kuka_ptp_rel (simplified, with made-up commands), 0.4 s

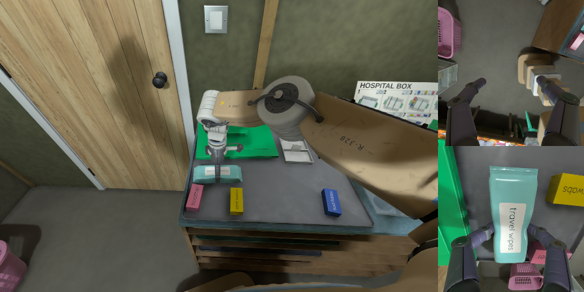R joints 88 -6 -132 41 -59 31 -17, 484 -145 34, -5 1 -100, -95 30 6, 50, tips 0 -33 146, 0 33 146. L joints 154 32 -139 95 -82 49 -137, 368 351 384, 0 0 -100, 0 -100 0, 91, tips 0 54 146, 0 -53 147. Torso joints 529. Base. Head -18 46. Camera 97 -23 599, 66 -22 -72, -31 -95 0

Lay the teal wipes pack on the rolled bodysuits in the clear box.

R: PTP_REL {A1 1.28, A2 0.88, A3 1.01, A4 1.71, A5 -0.92, A6 -0.44, A7 0.20}
R: GRIP(32.0)
R: SET_index({index_x 0.0, index_y -1.3, index_z 0.1})
L: GRIP(91.7)
